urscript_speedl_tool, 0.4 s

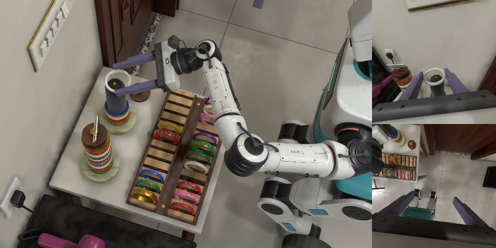R 284 1134 1013, 0 100 0, 33 0 94, 128. L -106 1286 793, -91 40 -8, -11 -4 99, 70. Base. Camera 1531, 5 89 46, 100 -6 0

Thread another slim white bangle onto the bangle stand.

speedl(in_tool([0.000, 0.000, 0.000, 0.00, 0.00, 0.00]), a=5) # right
rq_move(0) # right
speedl(in_tool([-0.008, 0.009, 0.029, -0.06, 0.13, 0.14]), a=5) # left
rq_move(134) # left
set_base([0.000, 0.000, 0.000])
